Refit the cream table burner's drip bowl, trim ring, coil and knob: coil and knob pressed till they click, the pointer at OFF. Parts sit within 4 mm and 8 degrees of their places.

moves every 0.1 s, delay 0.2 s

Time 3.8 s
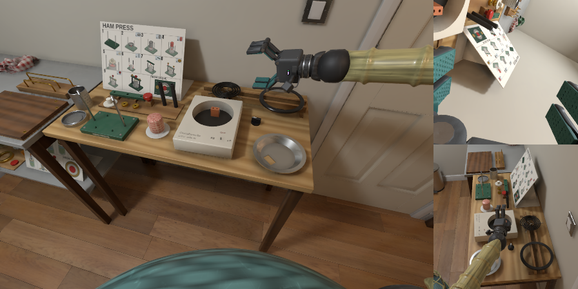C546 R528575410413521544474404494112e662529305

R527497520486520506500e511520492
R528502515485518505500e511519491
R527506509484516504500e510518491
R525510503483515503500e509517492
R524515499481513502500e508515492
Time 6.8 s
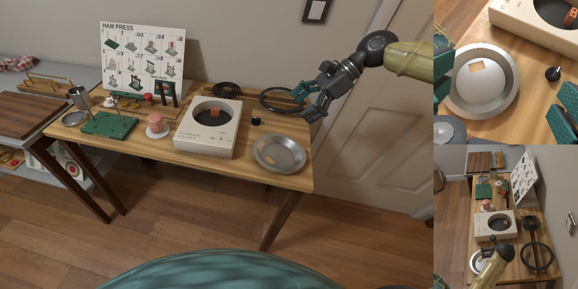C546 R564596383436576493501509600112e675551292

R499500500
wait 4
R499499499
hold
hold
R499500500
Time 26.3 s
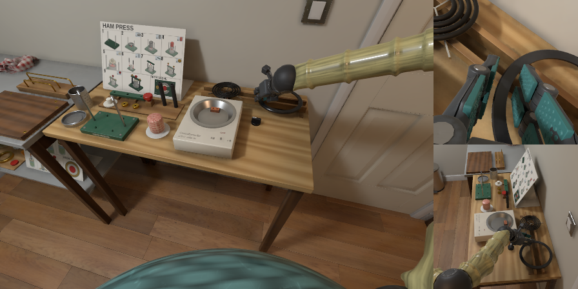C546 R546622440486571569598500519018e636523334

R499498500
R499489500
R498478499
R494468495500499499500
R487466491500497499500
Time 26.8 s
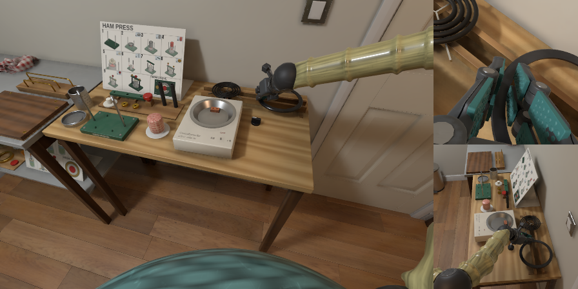C546 R546619440486571569598501519015e636523333

R474474483500495500500
R463487476500494500500
R457495473500493500500
R455496473500492500500
R455496472500491500500
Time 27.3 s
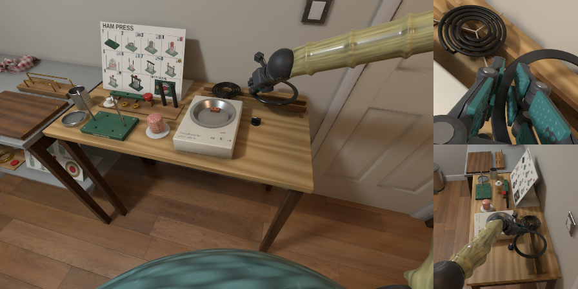C546 R534607432481571568597500526015e634514330

R455496471500491500500
R456496471500492500500
R455496472500492500500
R456497472499492500500
R456497472499492500500
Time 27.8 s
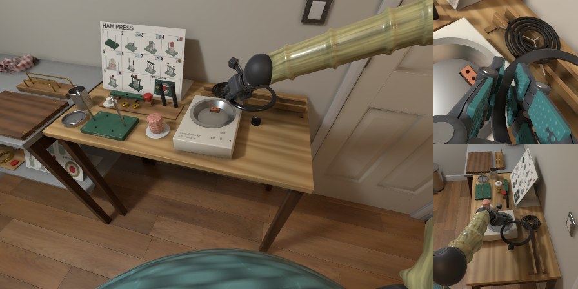C546 R510605416471570565592500540015e625509334

R456497471500492500500
R456496472500492500500
R458497473500492500500
R462499476500493500500
R475505484500495500500
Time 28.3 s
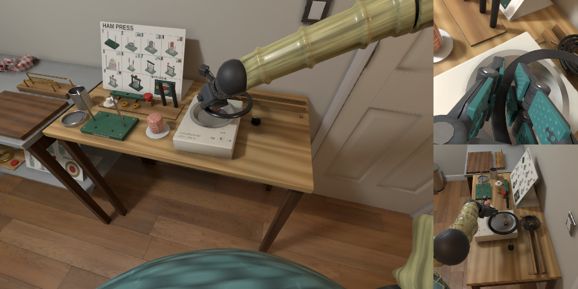C546 R487603401463571560585500553015e612505339

R490511494
R498509499
hold
R500499499
hold
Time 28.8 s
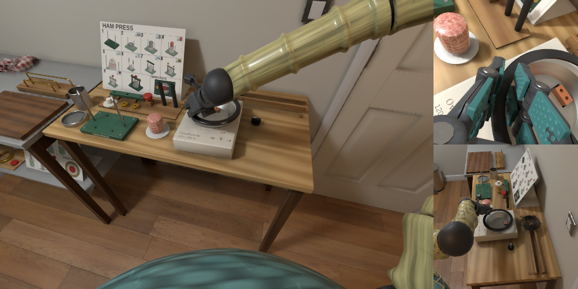C546 R478607395459571557582501558015e604505344

R500501501
R498506505
R495510509
R495511509501500500500
R497510505
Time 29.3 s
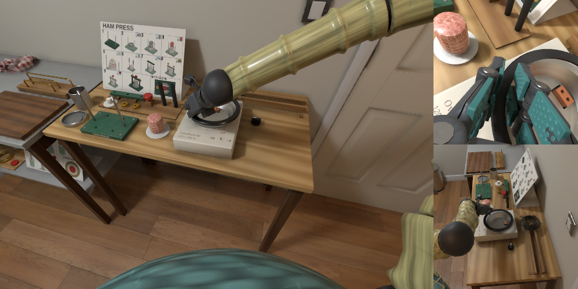C546 R477608396459571557582500558015e604506345

R499509501
R500508500
R500505500
hold
hold
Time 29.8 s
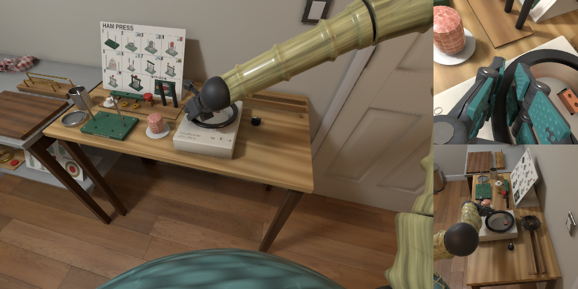C546 R476613398459571558582500558015e602511348

hold
hold
R499500500500500500540
R499500500500500500540
R500500500500500500540
R500500500500500500523
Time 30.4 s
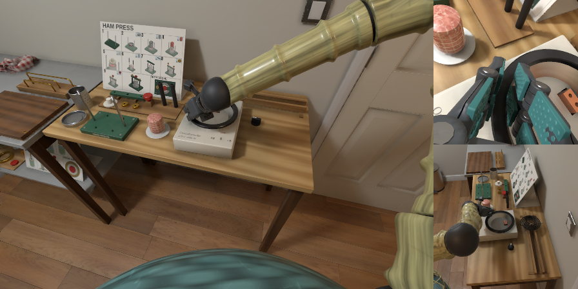C546 R476613398459570558582500558018e602511348

hold
hold
hold
hold
R500488499
R501477501500502499500
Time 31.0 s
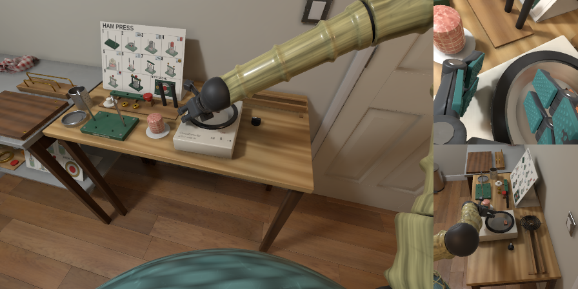C546 R476613398459570558582500558061e602511349

R505475508499511499500
R508482516497522500500
R511491523496529500500
R514498525496532500500
R515501525496534499500
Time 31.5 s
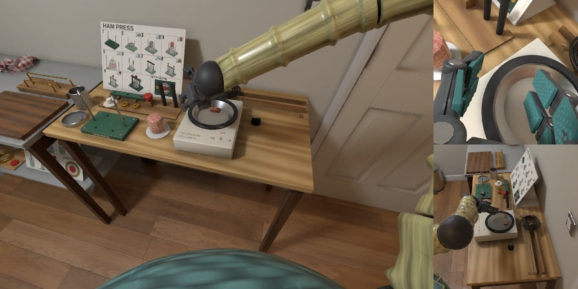C546 R479604403472572563592502539061e599504345

R515502525496535499500
R514502525497535500500
R514502525497535500500
R515502525496535500500
R514502524497535501500
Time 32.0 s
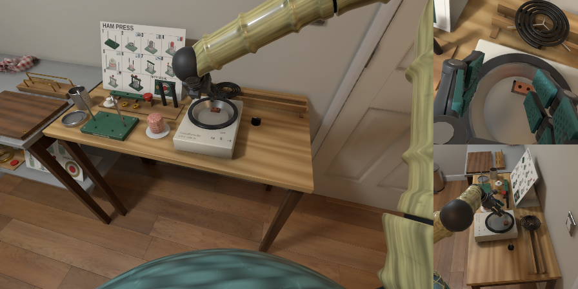C546 R487604417512577563597503477061e582501349

R514501524497534501500
R514502524497534501500
R514502524498534502500
R513502524498534503500
R513500524499534503500
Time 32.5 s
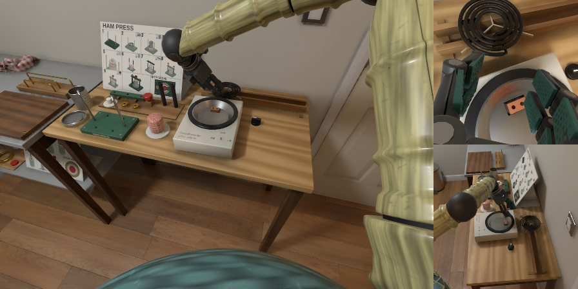C546 R494605430543581539565502424061e567507355

R514501524499534503500e483526514
R513502523499533503500e485528514
R513502524499533503500
R511501521499530503500
R509500517499525502500
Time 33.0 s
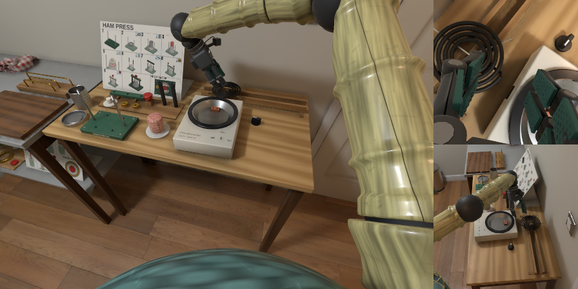C546 R501605443552585504506501400061e557519362

R506500510500514501500
hold
hold
hold
R504508499500500500500
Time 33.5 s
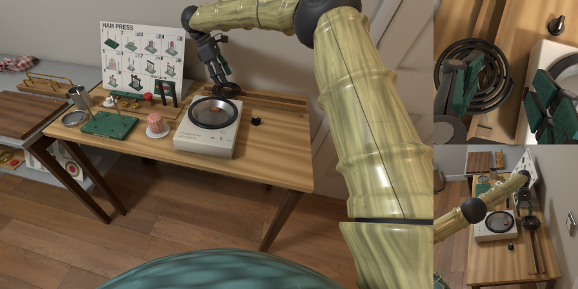C546 R504606449548587488476500403061e552528366

R509516498
R511521497
R511522496
R507521497
R503518499
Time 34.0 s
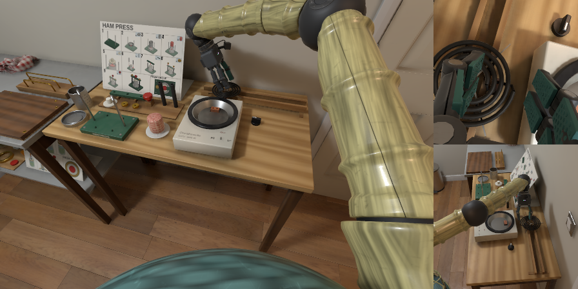C546 R508613448548587488476500403061e555530366

R500516500
R500513500
R500507499
R500502499
hold
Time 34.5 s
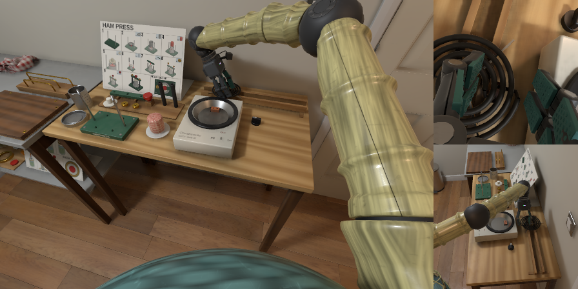C546 R510621447548587488476500403061e557533368

hold
R500500500500500500460
R500500500500500500460
R500499500500500500460
R500500500500500500490
R500493500500500500490
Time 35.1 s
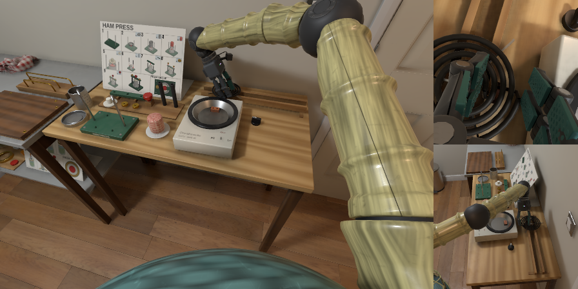C546 R509622447548587488476500403052e557534368

R500481500500500500490
R499468500
R499457499
R499454499500498499500
R499454498500495499500
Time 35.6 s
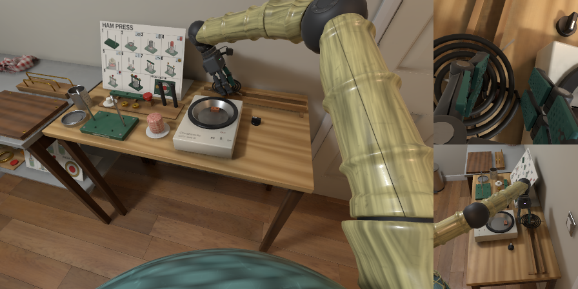C546 R509615447548587488476500403052e557530366

R497462495500487500500
R495473492501476500500
R494485490501469500500
R493493490500467500500
R494497489500466500500
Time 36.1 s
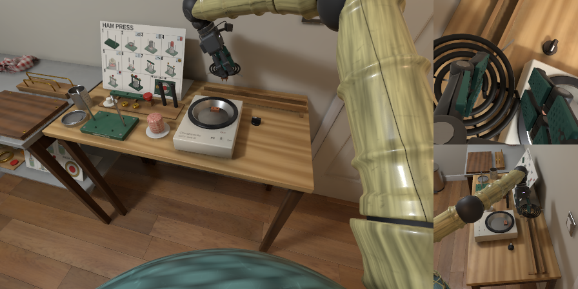C546 R508594446550587498497500400052e560517361

R494499489500466500500e530488490
R493498489500466501500
R493499489500466501500
R493499489500466501500
R493499489500467500500
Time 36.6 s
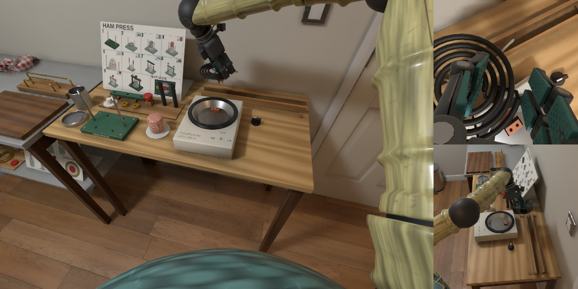C546 R505593440542586528557499418052e574509355

R493499489500466501500
R493499489500466501500
R493498488500466501500
R493499488500467501500
R493499489500467501500
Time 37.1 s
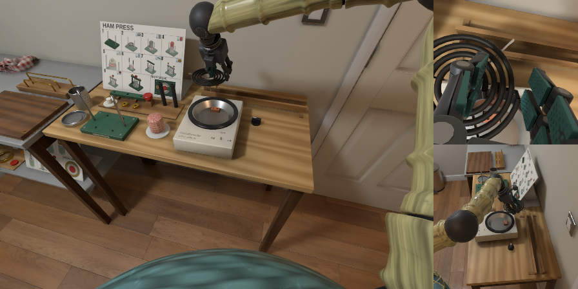C546 R501593434517587547595499469052e592508350

R493499489500466500500
R493499488500466500500
R493499488500466501500
R493500489499466501500
R495501491499466501500e525529500
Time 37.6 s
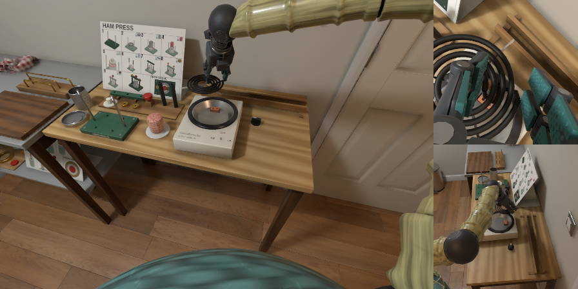C546 R497592428486587548595498532052e609514347

R495504493499466501500e522534503
R497507495500467501500
R498509497500466501500
R499511498499466500500
R499514500499473500500
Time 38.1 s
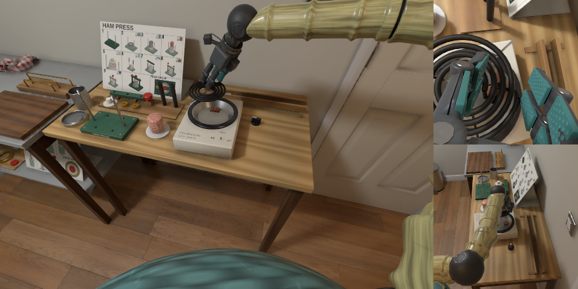C546 R495594423461587530557498582052e621528347

R499518501499484501500
R500515500499493501500
R500507499
hold
hold
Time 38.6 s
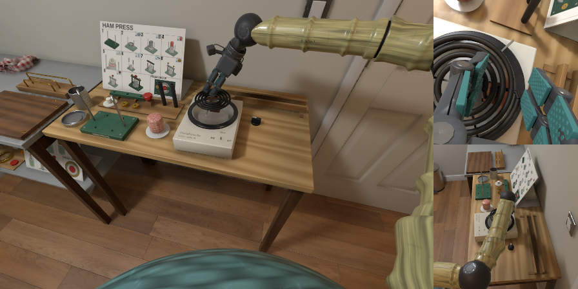C546 R494602422452587511519498598051e623542351

R500507498499499499500
R501515497499499498500
R501517498499500499500
R500512499
R500509499
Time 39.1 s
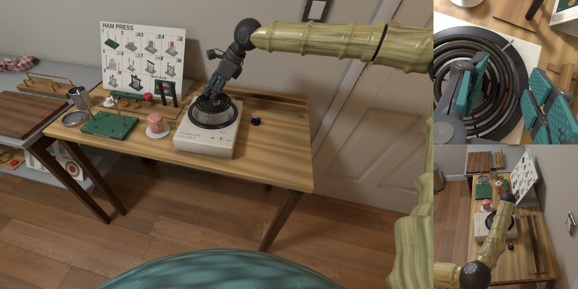C546 R494606422453588510518499598051e623543351

R500508500
hold
hold
hold
R499499499
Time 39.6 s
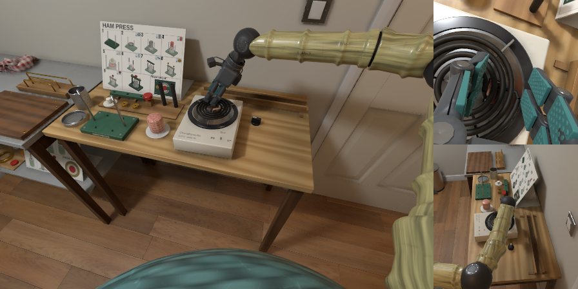C546 R495611422453588509518499598051e623545352

hold
R500503499
R500507499
R500510500
R499513500
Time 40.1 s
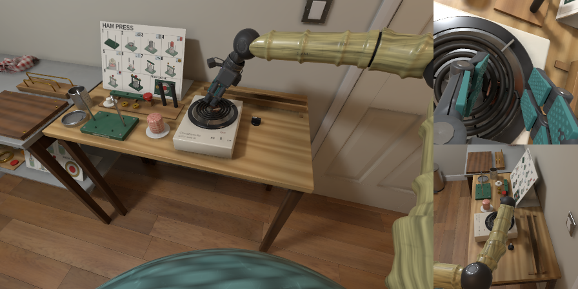C546 R495612421452587509518500598051e623545352

R499514500
R499512499
R499507499
R499502499
R499500499
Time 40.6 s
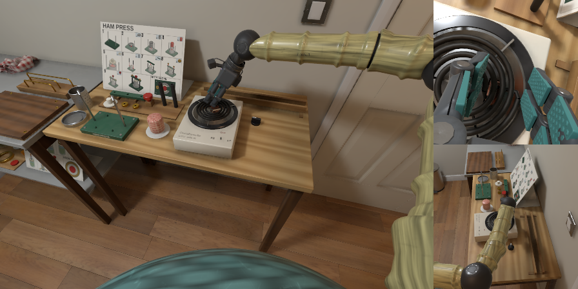C546 R495612422452587509519500598051e623546353

R499499499
R499498499
hold
hold
R499499500500500499512
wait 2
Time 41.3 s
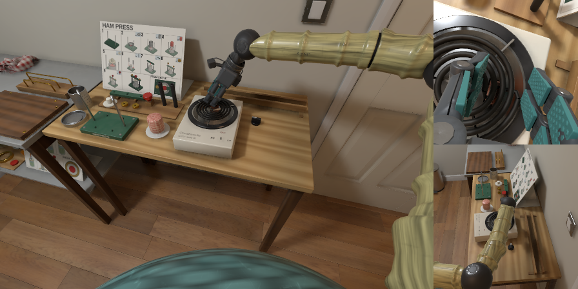C546 R495612421453588509519500598052e623545352

hold
R500494499
R500482499
R505473498501500501500
R514471497501501502500
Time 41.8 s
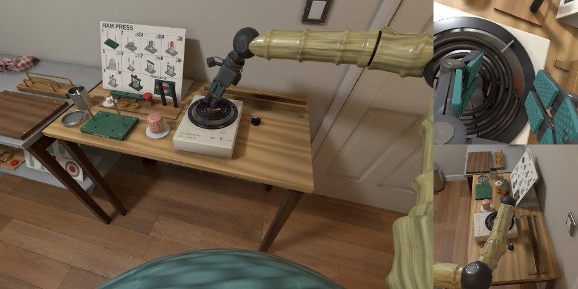C546 R495610421453588509518500598064e622545352

R528477495501502503500
R543488492501503505500
R551497490501504506500
R555500490501505507500
R553500490501504507500
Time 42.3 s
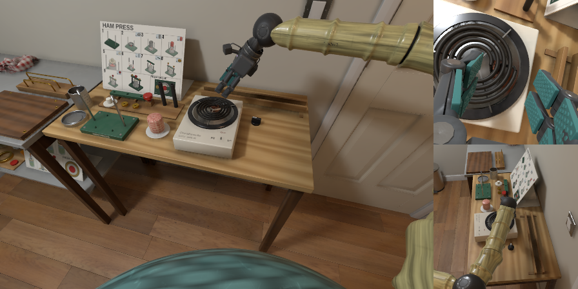C546 R509599419448585513522499597064e634543344

R552501489501504506500
R543508491501504506500
R530522495502504506500
R516530497501504505500
R506528499501503504500
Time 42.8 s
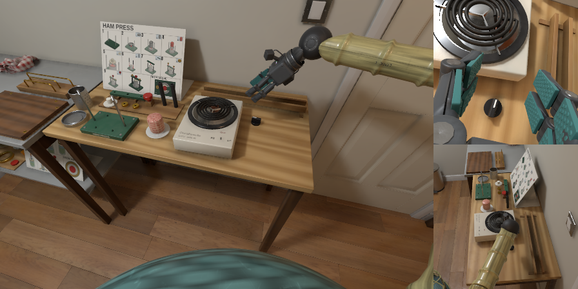C546 R536602415440577520531500595064e657552323

R500519500
hold
hold
hold
R500510500500501501466
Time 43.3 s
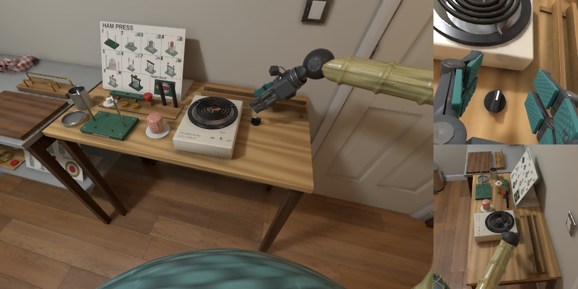C546 R538612414437574523534500594064e662558319

R500520501
R500523501e500511502
R500520501
R500520500
R499518500
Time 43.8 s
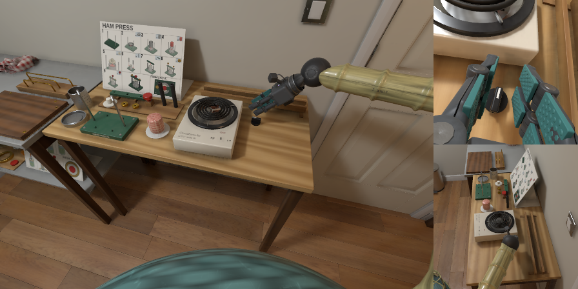C546 R538620415436573523534500594030e662561319

R499517500
R500515499
R500509499
hold
hold
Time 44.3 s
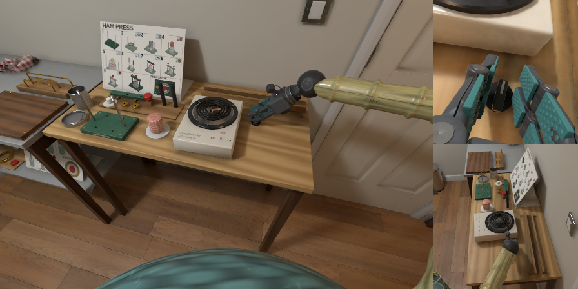C546 R539629415436574523534500594030e662564320

R499499500500500500470
hold
hold
hold
hold
hold
